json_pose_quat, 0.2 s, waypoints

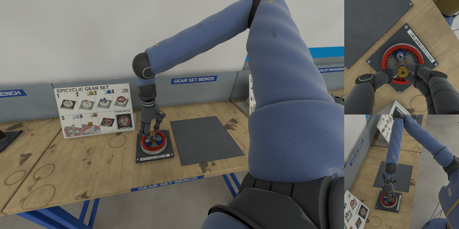R 599 -233 94, 0 -1 -100, -39 92 0, 17, tips 0 -20 177, 15 19 178, -15 20 177. Head -33 37. Camera 129 -54 588, 67 -43 -60, -54 -84 0
{"arm": {"position": [0.599, -0.233, 0.094], "rotation": [0.003, 0.197, -0.980, 0.002], "gripper": 0.017, "thumb": [0.000, -0.020, 0.177], "index": [0.015, 0.019, 0.178], "middle": [-0.015, 0.020, 0.177]}, "head": [-0.572, 0.641]}

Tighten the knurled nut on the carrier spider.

{"arm": {"position": [0.597, -0.233, 0.094], "rotation": [0.003, -0.009, -1.000, 0.001], "gripper": 0.002, "thumb": [0.000, -0.010, 0.173], "index": [0.015, 0.014, 0.176], "middle": [-0.015, 0.015, 0.176]}}
